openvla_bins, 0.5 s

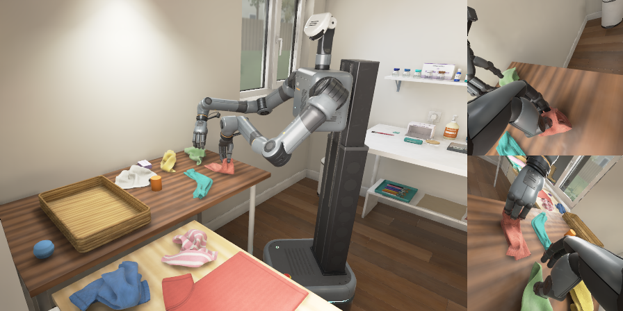R -175 -60 1647, -1 94 35, -16 34 -93, 40, tips 17 18 124, 26 76 124, 6 75 125, -15 75 121. L -28 24 1513, 3 99 16, 25 14 -96, 3, tips 16 -37 123, 24 -56 124, 6 -57 124, -13 -51 121. Base. Camera 1378, 2 -93 -36

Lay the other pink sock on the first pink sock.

128 128 128 128 128 128 107 128 128 128 128 128 128 128 128 128 128 128 128 127 127 130 124 121 125 0 128 128 128 128 128 128 128 128 128 128 128 128 128 128 128
